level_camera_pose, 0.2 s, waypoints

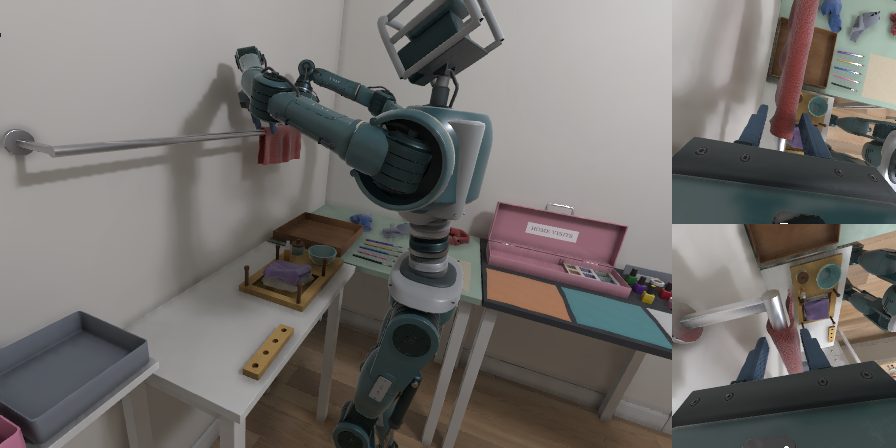R -141 117 1266, -13 94 -32, 93 0 -37, 45. L -212 116 1092, 17 89 42, 93 0 -38, 44. Base. Camera 586, 4 36 93, 99 -10 0
R465529566487594468593500463045 L447529523517589542593500462044 B500500500

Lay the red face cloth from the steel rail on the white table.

R465529566486594468593501463043 L447529523517589541592500462041
